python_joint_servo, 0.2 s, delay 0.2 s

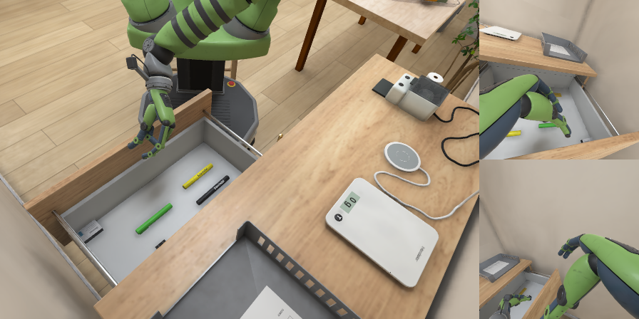R joints 2 -33 -7 142 -2 3 25, 452 -317 494, 57 47 -68, 78 -58 25, 118, tips 15 -28 141, 23 110 144, 6 110 144. L joints -15 59 29 104 57 -67 3, 679 -144 220, 54 -50 -67, -68 -73 0, 17, tips 16 -17 147, 15 -64 144, 6 -34 79. Torso joints 316. Camera 1145 8 845, -57 13 -81, 6 99 12
right.servo_j([0.040, -0.578, -0.125, 2.484, -0.036, 0.047, 0.438])
right.gripper.move(0.118)
right.move_thumb(0.015, -0.028, 0.141)
right.move_index(0.023, 0.110, 0.144)
right.move_middle(0.006, 0.110, 0.144)
left.servo_j([-0.256, 1.023, 0.505, 1.815, 0.995, -1.163, 0.058])
left.gripper.move(0.017)
left.move_thumb(0.016, -0.017, 0.147)
left.move_index(0.015, -0.064, 0.144)
left.move_middle(0.006, -0.034, 0.079)
torso.move(0.316)

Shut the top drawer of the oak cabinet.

right.servo_j([0.040, -0.577, -0.125, 2.485, -0.036, 0.044, 0.437])
left.servo_j([-0.483, 1.125, 0.560, 1.689, 1.432, -1.659, 0.304])
left.gripper.move(0.016)
left.move_thumb(0.015, -0.018, 0.147)
left.move_middle(0.006, -0.033, 0.081)
